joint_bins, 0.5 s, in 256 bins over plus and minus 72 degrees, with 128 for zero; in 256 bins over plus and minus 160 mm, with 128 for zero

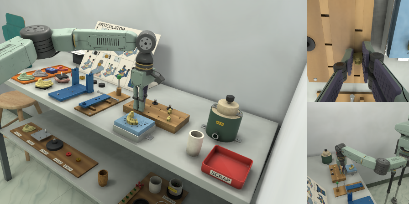R joints -8 102 87 83 78 94 29, 697 -329 49, 0 0 -100, -96 28 0, 15. Torso joints 614. Base. Camera -88 -561 461, 88 20 -43, 27 -96 10

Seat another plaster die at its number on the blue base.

129 133 125 126 124 132 122 20 128 128 128 128
